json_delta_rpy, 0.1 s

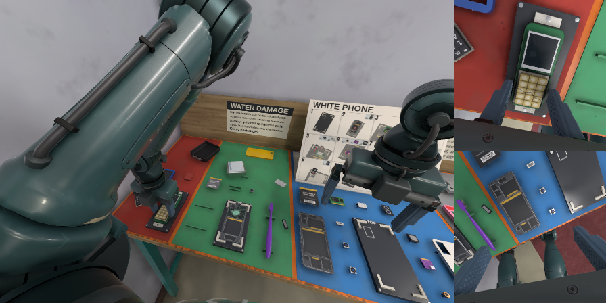R 408 -85 193, 0 0 -100, 0 -100 0, 110. L 284 362 34, 0 1 -100, 25 -97 -1, 47. Base. Head 29 37. Camera 105 42 487, 70 39 -60, 49 -87 0

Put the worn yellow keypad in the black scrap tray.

{}
